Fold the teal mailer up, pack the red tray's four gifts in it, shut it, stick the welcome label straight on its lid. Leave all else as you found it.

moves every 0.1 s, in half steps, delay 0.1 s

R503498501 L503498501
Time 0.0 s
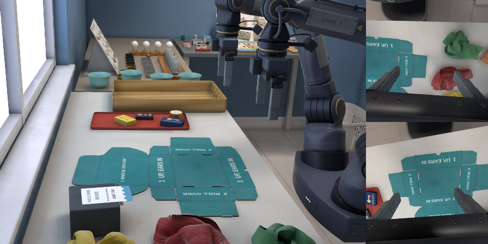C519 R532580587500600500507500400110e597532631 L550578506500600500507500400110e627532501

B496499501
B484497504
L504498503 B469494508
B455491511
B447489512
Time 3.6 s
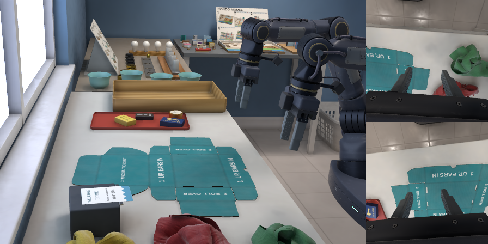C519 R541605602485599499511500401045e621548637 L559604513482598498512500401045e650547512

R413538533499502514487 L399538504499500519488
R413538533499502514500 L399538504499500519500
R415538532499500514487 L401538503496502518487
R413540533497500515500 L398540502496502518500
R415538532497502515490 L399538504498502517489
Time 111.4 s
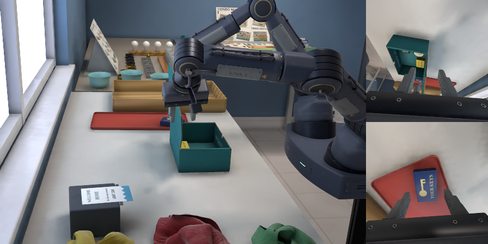C519 R494634668486599502479500402069e568533666 L502598545497582556402508483045e583555517

hold
R503498501
R503500501
R503508501
R502518499
R503534501
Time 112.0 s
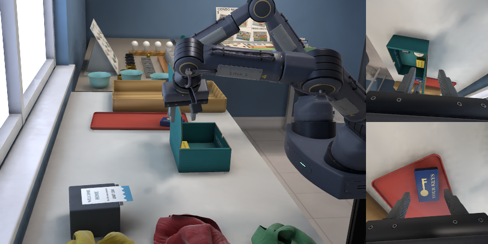C519 R494635668486599503479500402069e567533666 L502598545497582557402508483045e583555517

R503542501
R503538501
R502526499
R502514499
hold
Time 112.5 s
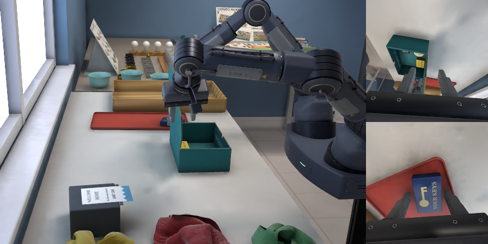C519 R494644667486599503479500402069e564537665 L502598545497582557402508483045e583555517

hold
R503498501500500500496
hold
R501498502
R501498502501500502496
hold
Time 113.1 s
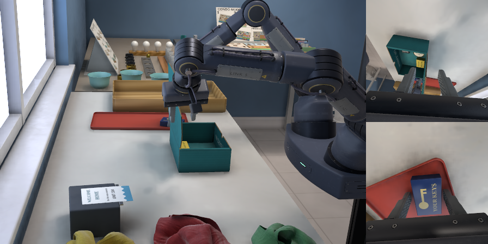C519 R494644667486599503479500402061e564537665 L502598545497582556402508483045e583555517

R503498501500500500496
hold
R500498500500500500496
hold
R503500501500500500496
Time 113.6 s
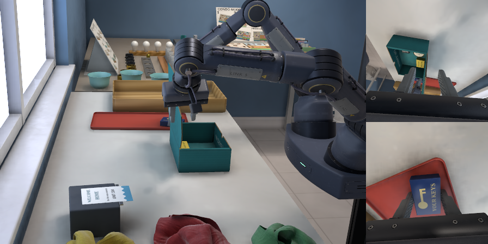C519 R494644667486599503479500402053e564537665 L502598545497582557402508483045e583555517

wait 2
R503498501
R503490501500500500496
R500478500
R500462500
R501454502
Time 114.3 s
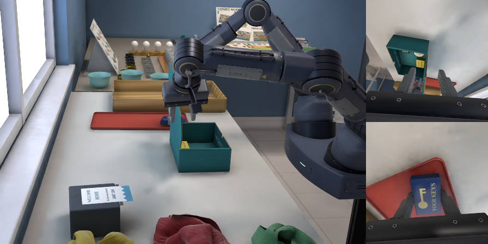C519 R494641667486599503479500402051e566535665 L502598545497582557402508483045e583555517

R501456502
R503470501
R502484499
hold
hold
